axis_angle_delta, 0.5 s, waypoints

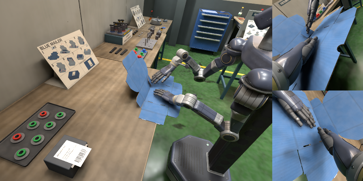R 456 -133 862, 1 -1 -100, 73 68 0, 30, tips 56 104 74, 27 143 97, 5 153 101, -18 145 97, -40 124 85. L 417 38 807, 25 -20 -95, -71 63 -32, 30, tips 55 -104 74, 27 -143 97, 4 -154 101, -18 -145 97, -39 -122 86. Base. Camera 424 839 1481, 20 -77 -61, -95 -30 8

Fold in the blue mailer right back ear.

right position: -0.5 -0.9 0.2; rotation: 0.12 -0.03 0.99 2.3; gripper: 3.0; thumb: 0.1 0.0 0.0; index: 0.1 0.0 -0.1; middle: -0.1 0.1 0.0; little: 0.0 0.1 -0.1
left position: -0.3 0.3 -1.4; rotation: 0.52 0.85 -0.01 4.1; gripper: 1.5; thumb: 0.0 0.0 0.0; index: 0.0 0.5 0.5; middle: -0.3 1.8 1.6; ring: 0.1 0.2 0.3; little: -0.1 0.0 0.0
base: 0.0 0.0 0.0
